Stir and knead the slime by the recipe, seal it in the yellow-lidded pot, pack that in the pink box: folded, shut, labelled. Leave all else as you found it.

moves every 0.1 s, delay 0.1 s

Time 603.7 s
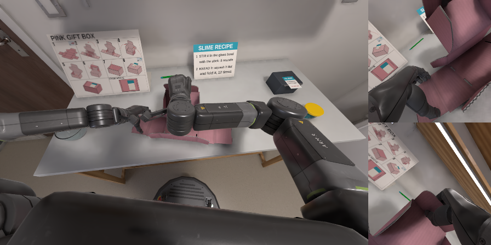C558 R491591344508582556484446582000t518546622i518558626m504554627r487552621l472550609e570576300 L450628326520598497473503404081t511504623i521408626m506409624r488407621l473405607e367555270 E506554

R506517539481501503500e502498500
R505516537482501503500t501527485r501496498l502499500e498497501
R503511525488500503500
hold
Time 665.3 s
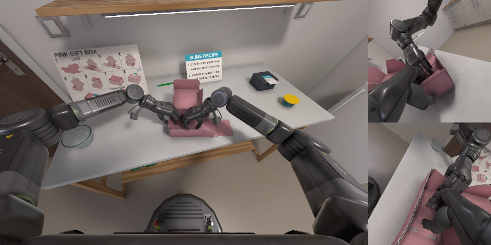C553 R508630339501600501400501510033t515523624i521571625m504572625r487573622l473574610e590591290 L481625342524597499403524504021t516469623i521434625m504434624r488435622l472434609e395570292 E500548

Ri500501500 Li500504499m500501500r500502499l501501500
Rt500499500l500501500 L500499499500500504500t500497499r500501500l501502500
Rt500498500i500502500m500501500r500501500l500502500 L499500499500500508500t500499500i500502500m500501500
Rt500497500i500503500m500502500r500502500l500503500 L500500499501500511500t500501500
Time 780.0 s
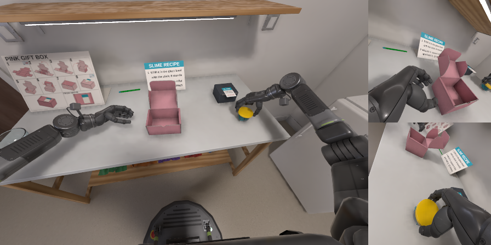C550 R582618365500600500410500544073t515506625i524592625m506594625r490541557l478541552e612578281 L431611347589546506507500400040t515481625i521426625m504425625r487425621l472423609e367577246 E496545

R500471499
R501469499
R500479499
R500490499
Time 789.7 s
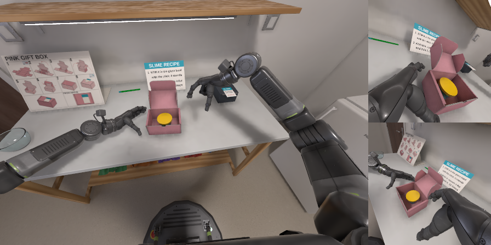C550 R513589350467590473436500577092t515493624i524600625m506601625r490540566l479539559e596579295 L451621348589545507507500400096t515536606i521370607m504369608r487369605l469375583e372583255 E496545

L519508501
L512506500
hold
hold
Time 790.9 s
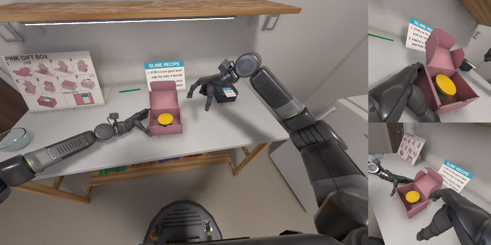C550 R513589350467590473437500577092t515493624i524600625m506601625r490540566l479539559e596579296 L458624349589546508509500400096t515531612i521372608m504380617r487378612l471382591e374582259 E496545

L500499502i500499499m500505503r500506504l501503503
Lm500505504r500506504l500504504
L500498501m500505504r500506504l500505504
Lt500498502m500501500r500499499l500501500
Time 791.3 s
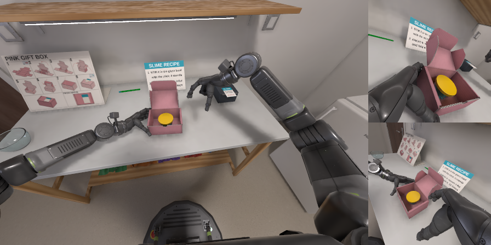C550 R513589350467590473437500577092t515493624i524600625m506601625r490540566l479539559e596579296 L457624350589546508509500400096t515534609i521371607m504384621r487384617l472387596e374583260 E496545

L501499501t500493505i500503502m500501499l500499499
Lt500489507i499505504m500502499
Lt500489506i499506504m500504500
L500499500t500492505i500506504m500507502r500501501l500501501
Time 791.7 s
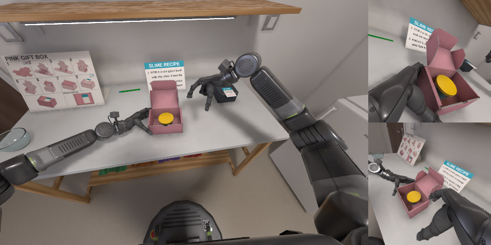C550 R513589350467590473437500577092t515493624i524600625m506601625r490540566l479539559e596579296 L458624350589545508508500400096t515524616i521375610m504385620r487382615l472386595e375583260 E496545

Lt500494503i500507504m500510503r500504503l500503503
Lt500495503i500506504m500509504r500505503l500504503
hold
Lt500494503i500503503m500508503r500503502l500503502
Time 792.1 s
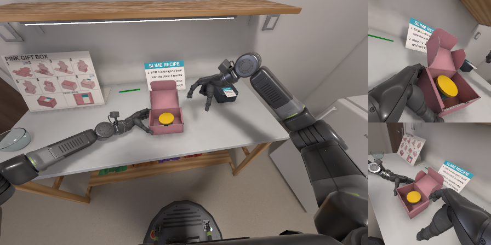C550 R513589350467590473437500577092t515493624i524600625m506601625r490540566l479539559e596579296 L457624351589545508509500400096t515521618i521383615m504390623r487387618l472390598e375583260 E496545

Lt500494502i500503502m500509502r500503502l500503502
Lt500493502i500504502m500510502r500503502l500503502
Lt499493502i500504502m500510503r500503502l500503502
Lt499494502i500504502m500511503r500503501
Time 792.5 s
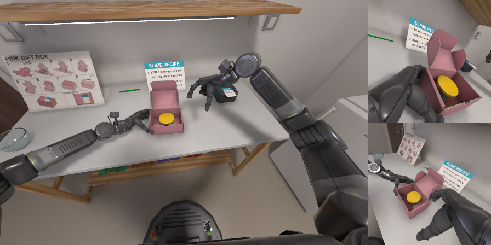C550 R513589350467590473437500577092t515493624i524600625m506601625r490540566l479539559e596579296 L457624351589546508509500400096t516517619i521386617m504391624r487390620l472393600e375583260 E496545

Lt498494502i500504503m500513503r500503501l500502502
Li500505503r500504501
Lm499513502
Rt500499500i499502500r500499505l501499501
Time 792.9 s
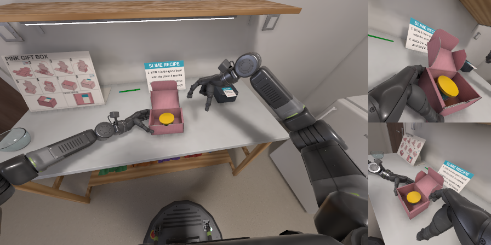C550 R513589350467590473437500577092t515493624i524600625m506601625r490540566l479539559e596579296 L457624351589545508509500400096t516517620i520386618m505391625r487391620l472395602e375583260 E496545

Rt500497499i498504499m499502500r499502527l502497513
Rt500495499i497505499m499504500r496528551l499509538 Li501506503
Rm498505500r496556550l493541547
Rr498558529l491565529 Li501507503r500505501
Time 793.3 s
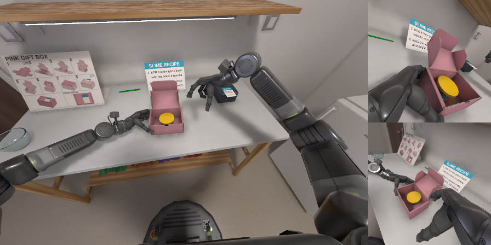C550 R513589350467590473437500577096t515489623i521606624m505604625r487563616l478547597e596579296 L457624351589545508509501400096t516517620i521385618m504391625r487391620l472395602e375583260 E496545

Rr501538506l494556506
Rr501519498l499527495
Rr500510498l501509496
R502502506497504504500l500504498 Li500508503
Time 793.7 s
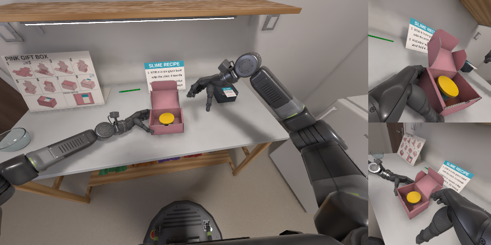C550 R513589350467590473437500577096t515488623i521606624m504606625r487604622l472601604e596579296 L457624351589545508509501400096t516517620i521386618m504391625r487391620l472395602e375583260 E496545

R504509517492511513500
R505515526487516520500r500501500
R506517529486517522500
R505516529486517522500
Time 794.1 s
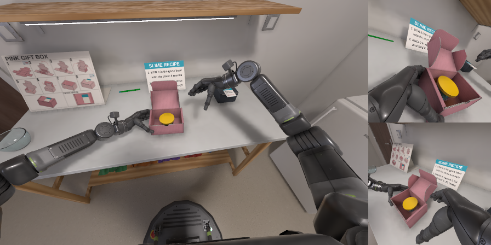C550 R513594359441575469453500588096t515488623i521606624m504606625r487607621l472604602e595587293 L457624351589545508509501400096t516517620i521387619m504392625r487391620l472395602e375583260 E496545

R505517528486518521500
R504517527486518521500
R504517527486518522500
R501518524486517521500e488519493
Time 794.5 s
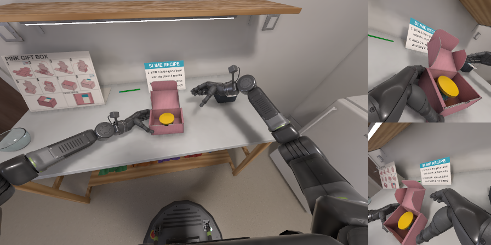C550 R514600371415546474475508597096t515488623i521606624m504606625r487607622l472604602e591596290 L457624351589545508509501400096t516517620i521387619m504392625r487391620l472395602e375583260 E496545

R496519520488516519500e487518494
R483521513491512514500
R467523504
R458519498 Lm499511501r501504502
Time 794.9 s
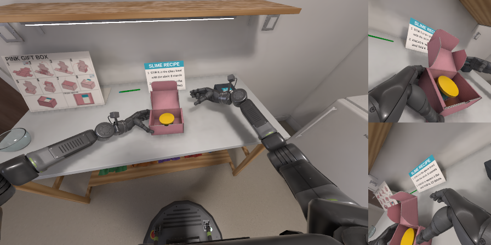C550 R507608378404525484489517598096t515488623i521606624m504606625r487607622l472604602e583603288 L457624351589545508509501400096t516517620i521387619m504392625r487391620l472395602e375583260 E496545

R458510496
R461503495
R462499495 Lt497493502r500507502
R470499496
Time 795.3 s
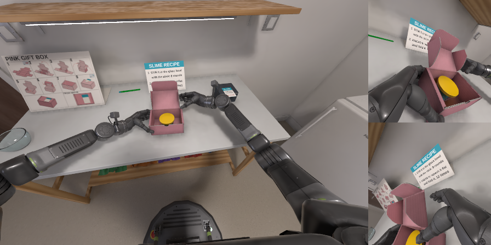C550 R490611376404525484489517598096t515488623i521606624m504606625r487607622l472604602e575605290 L457624351589545508509501400096t516518620i521387619m504392625r488391621l472395602e375583260 E496545

R485499497
hold
hold
hold
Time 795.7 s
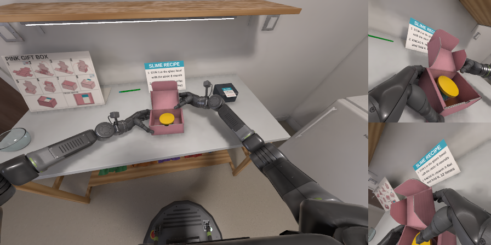C550 R486611376405525485489517598096t515488623i521606624m504606625r487607622l472604602e573605291 L457624351589545508509501400096t516518620i521387619m504392625r488392621l472395602e375584260 E496545

hold
R502487492503501500500
R504475485507501498500
R503470480510499490500
R500471480511498481500
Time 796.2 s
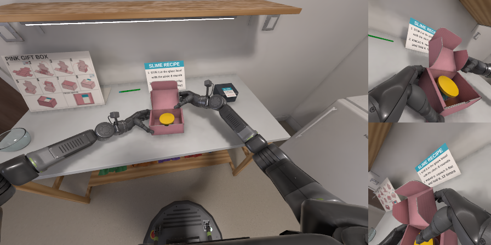C550 R487606372405529487490511599096t515488623i521606624m504606625r487607622l472604602e579604290 L458624351589545508509501400096t516518620i521387619m504392625r488392621l472395602e375584260 E496545

R496474480511498475500
R494478480509498472500i501500500
R492481482505498470500
R490482483501498469500e486460528
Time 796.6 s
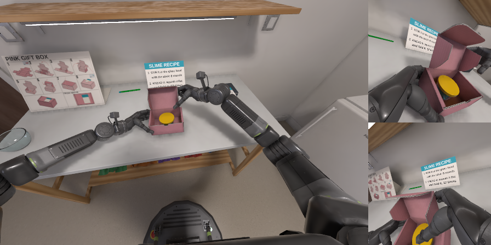C550 R486598365419558491490502599096t515488623i521606624m504606625r487607622l472604602e583596294 L457624351589545508509501400096t515518620i520387619m505392625r488392621l472395602e375584260 E496545

R488483483497498469500e477457530
R486485482495498469500e468455529
R484487481494496470500
R483488481493495470500
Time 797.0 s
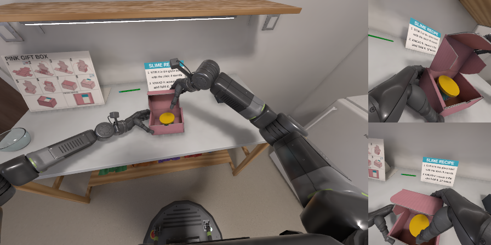C550 R482592357456589487490510599096t515488623i521606624m504606625r487607622l472604602e570575308 L458624350589545508509501400096t515518620i521388619m504392625r488392621l472395602e375583260 E496545

R482490479491495470500
R482492479490494473500l501500500e450461509
R489495485493496482500e466472504
R497498494497498493500e487487501
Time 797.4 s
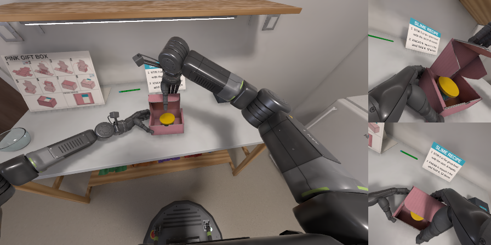C550 R476589349495596473490526596096t515488623i522606624m504607625r487607622l472605602e552560312 L458624351589545508509501400096t515518620i521388619m504392625r488392621l472395602e375584260 E496545

hold
hold
hold
hold
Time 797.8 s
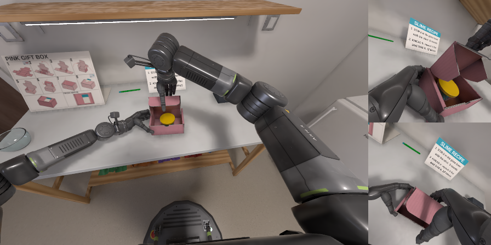C550 R476589349497596472490527596096t515488623i522606624m504607625r487607622l472605602e552559312 L458624351589545508508501400096t515518620i521388619m504392625r488392621l472395602e375583260 E496545

Rm501499500
R500500499
hold
Rm500499500
hold
hold
Lt499493502m499510501
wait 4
